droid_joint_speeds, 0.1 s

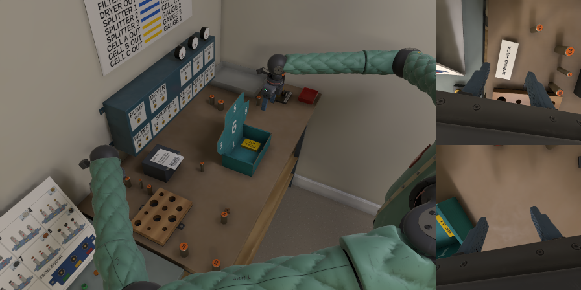R joints 49 63 -60 99 70 -81 30, 757 -480 118, 8 1 -100, 2 -100 -1, 72. L joints 64 40 -73 78 65 -77 37, 939 303 108, 18 0 -98, 2 -100 0, 60. Torso joints 780. Camera 233 676 1034, 41 -60 -69, -81 -58 1

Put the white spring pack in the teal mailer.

[0.26, -0.47, -0.02, -0.79, 0.01, -0.26, -0.16, 0.27, 0.00, 0.00, 0.00, 0.00, 0.00, 0.00, 0.00, 0.45, -0.001]
